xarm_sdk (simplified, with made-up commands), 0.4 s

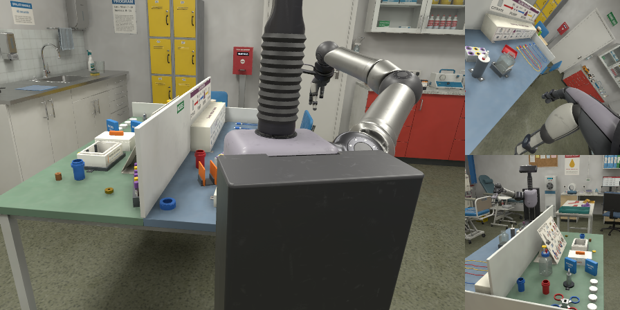R 609 -332 343, -1 1 -100, 94 -34 -1, 81, tips 13 -11 103, 20 89 104, 5 90 105, -8 34 56. Base. Camera -440 169 560, 92 -19 -34, -19 -98 3
arm.set_servo_cartesian([608.6, -331.7, 342.7, -179.6, -0.2, 70.3])
arm.set_gripper_position(850)
arm.move_thumb(12.6, -10.6, 103.2)
arm.move_index(19.7, 88.9, 104.3)
arm.move_middle(5.4, 89.6, 105.3)
arm.move_ring(-8.4, 33.8, 55.9)
base.move(0.0, 0.0, 0.0)

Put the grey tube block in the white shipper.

arm.set_servo_cartesian([609.0, -329.3, 343.5, -179.7, -0.1, 70.3])
arm.move_thumb(12.5, -10.3, 103.3)
arm.move_index(19.8, 89.0, 104.3)
arm.move_ring(-8.3, 33.2, 56.4)
base.move(12.3, -45.1, 4.0)
